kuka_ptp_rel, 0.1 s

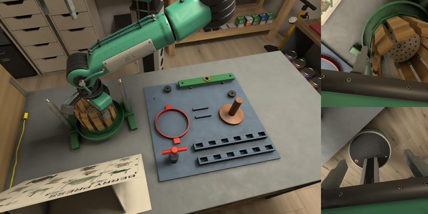R joints 93 42 -80 132 -80 97 -89, 402 -136 330, 0 0 -100, 0 -100 0, 110. L joints 90 25 -108 82 92 -72 -145, 656 121 140, 0 0 -100, -38 -93 -1, 26. Torso joints 758. Base. Camera 922 426 684, -53 -18 -83, -30 95 -2

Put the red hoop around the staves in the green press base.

L: PTP_REL {A1 0.36, A2 0.09, A3 0.24, A4 0.20, A5 0.22, A6 -0.42, A7 0.03}
